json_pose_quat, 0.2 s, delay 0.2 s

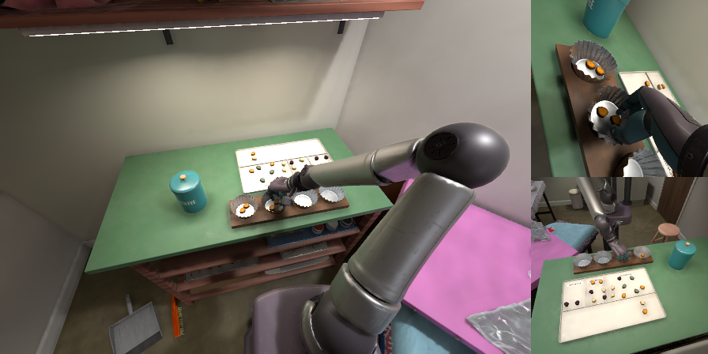R 488 81 27, 0 0 -100, 63 77 0, 12, tips 15 28 124, 16 66 125, 7 43 66, -10 41 60, -22 40 54. Base. Camera 21 149 691, 67 -3 -74, -5 -100 0
{"arm": {"position": [0.488, 0.081, 0.027], "rotation": [0.002, 0.337, 0.941, 0.000], "gripper": 0.012, "thumb": [0.015, 0.028, 0.124], "index": [0.016, 0.066, 0.125], "middle": [0.007, 0.043, 0.066], "ring": [-0.010, 0.041, 0.060], "little": [-0.022, 0.040, 0.054]}, "base": [0.000, 0.000, 0.000]}

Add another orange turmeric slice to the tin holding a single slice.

{"arm": {"position": [0.492, 0.082, 0.075], "rotation": [0.001, 0.347, 0.938, 0.000], "gripper": 0.017, "thumb": [0.015, 0.025, 0.124], "index": [0.016, 0.069, 0.125], "middle": [0.007, 0.044, 0.071], "ring": [-0.010, 0.041, 0.063], "little": [-0.021, 0.039, 0.056]}}
